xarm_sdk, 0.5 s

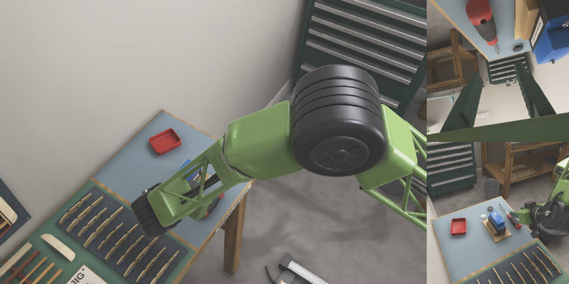R 829 29 959, -18 -75 -63, 97 -24 0, 50. Base. Camera 599 541 1886, 24 -57 -79, -93 -37 -1
arm.set_servo_cartesian([829.3, 28.8, 958.7, 179.9, 50.6, 76.2])
arm.set_gripper_position(411)
base.move(0.0, 0.0, 0.0)

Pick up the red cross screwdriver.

arm.set_servo_cartesian([827.0, 34.4, 942.6, 180.2, 54.5, 76.0])
base.move(-0.1, 0.3, 0.0)
